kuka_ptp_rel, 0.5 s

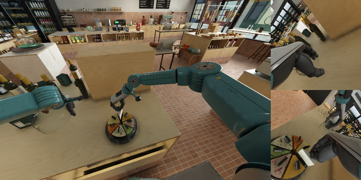R joints 90 25 -105 85 112 -40 -37, 478 -17 145, 1 2 -100, 10 99 3, 3, tips 16 36 124, 22 53 125, 4 54 125. L joints 87 48 -94 111 46 -82 90, 509 232 179, 0 1 -100, -94 -35 -1, 47, tips 15 -16 124, 21 -77 126, 5 -77 126. Torso joints 434. Base. Camera 113 -23 599, 73 -21 -65, -27 -96 0

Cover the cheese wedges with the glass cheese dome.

R: PTP_REL {A1 -0.24, A2 0.00, A3 -0.02, A4 -0.16, A5 -0.02, A6 0.09, A7 -0.23}
R: GRIP(0.0)
L: PTP_REL {A1 1.41, A2 7.95, A3 2.34, A4 -18.91, A5 7.98, A6 14.77, A7 -22.70}
L: GRIP(46.7)
